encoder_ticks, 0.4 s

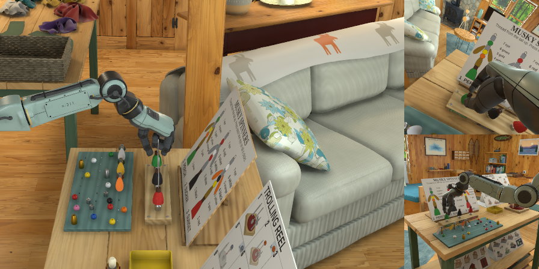R joints 6 33 70 -1 -65 18, 808 -53 970, 6 16 -99, 94 -35 0, 10, tips 19 36 149, 21 76 150, 8 54 78, -13 50 71. Torso joints 755. Camera 200 -1578 1865, 39 80 -45, 91 -42 5
2118,2427,2845,2035,1306,2252,10,19,36,149,21,76,150,8,54,78,-13,50,71,755

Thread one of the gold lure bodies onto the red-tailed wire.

2118,2432,2876,2036,1270,2251,11,19,35,149,21,78,150,8,52,88,-13,48,79,755
